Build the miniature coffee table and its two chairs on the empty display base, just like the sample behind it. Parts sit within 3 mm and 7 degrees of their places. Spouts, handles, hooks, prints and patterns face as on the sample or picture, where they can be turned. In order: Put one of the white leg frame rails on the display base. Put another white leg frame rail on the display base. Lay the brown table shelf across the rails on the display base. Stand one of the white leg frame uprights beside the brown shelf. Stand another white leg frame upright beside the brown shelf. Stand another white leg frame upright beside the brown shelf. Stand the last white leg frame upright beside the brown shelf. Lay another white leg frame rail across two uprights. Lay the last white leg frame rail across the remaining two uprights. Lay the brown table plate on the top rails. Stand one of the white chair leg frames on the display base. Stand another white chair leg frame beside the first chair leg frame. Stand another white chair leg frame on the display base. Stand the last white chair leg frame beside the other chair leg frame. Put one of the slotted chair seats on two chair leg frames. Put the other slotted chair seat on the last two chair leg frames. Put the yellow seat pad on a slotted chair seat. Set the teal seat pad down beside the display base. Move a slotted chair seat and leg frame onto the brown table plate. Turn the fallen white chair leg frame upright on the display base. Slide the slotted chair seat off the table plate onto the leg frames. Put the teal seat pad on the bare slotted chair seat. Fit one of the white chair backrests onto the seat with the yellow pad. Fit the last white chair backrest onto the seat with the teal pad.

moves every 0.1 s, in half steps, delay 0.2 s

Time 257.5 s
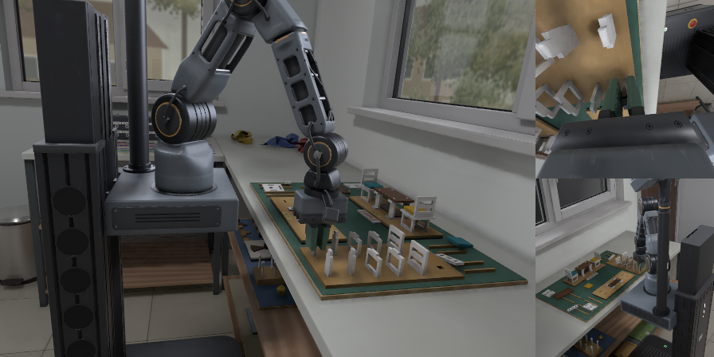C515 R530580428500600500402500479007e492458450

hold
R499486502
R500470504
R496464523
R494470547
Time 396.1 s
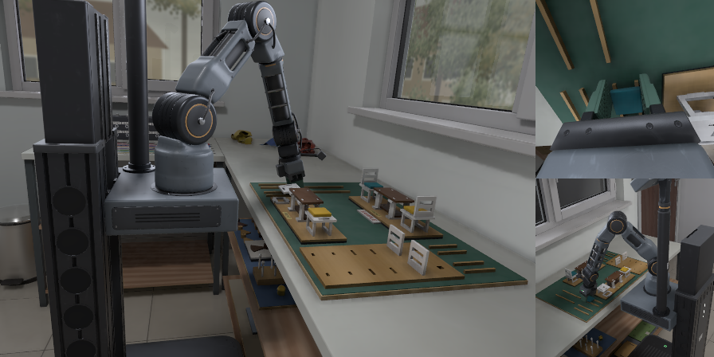C515 R530586543527596507521501402044e489464509

hold
R498500499
hold
hold
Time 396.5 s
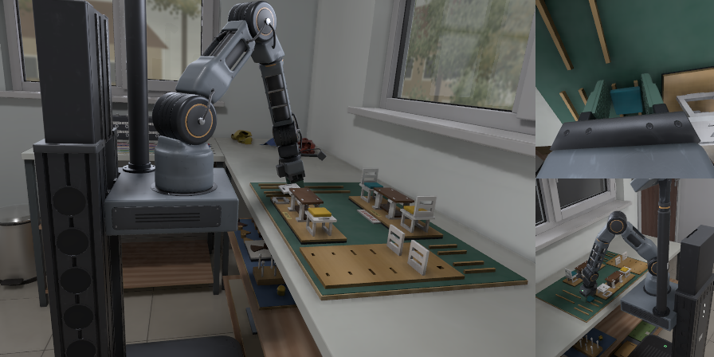C515 R530586542527596507521501402053e489464509

hold
hold
R500484500
R501470498498496499515
R499464497496486500500
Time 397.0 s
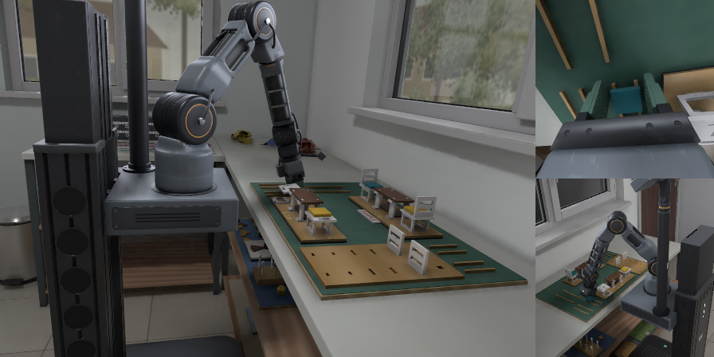C515 R530586542527596507521501402055e489464509

R499466495493474500500
R497472489490466501500
R497478485490462501500
R496480484490462501500
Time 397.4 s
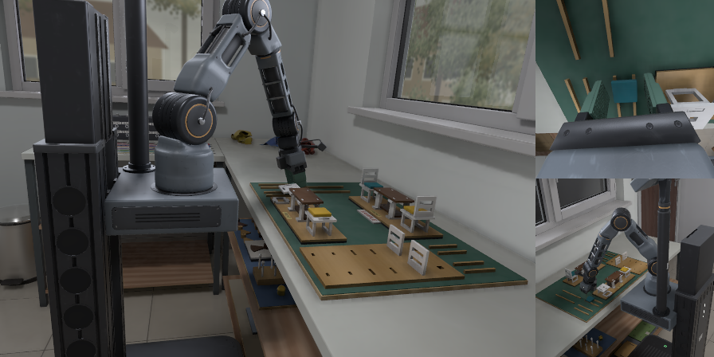C515 R530578541526596506537496407064e485459504

R495482481490462501500
R494484478490462501500
R494488478490462501500
R494488478490462501500
